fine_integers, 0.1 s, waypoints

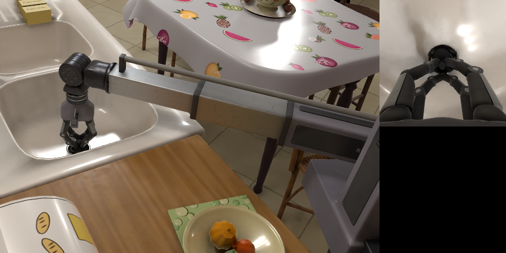R 367 839 740, -1 0 -100, 0 100 0, 5, tips 18 -11 144, 18 10 144, -18 4 146, -18 -5 145. Camera -678 728 1637, 77 -16 -62, -11 -99 12
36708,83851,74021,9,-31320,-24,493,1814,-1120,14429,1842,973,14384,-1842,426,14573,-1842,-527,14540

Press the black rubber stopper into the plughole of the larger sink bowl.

36732,83829,73490,8,-31417,1,0,1824,937,13362,1842,-2083,12669,-1842,-2776,12373,-1842,2665,12439
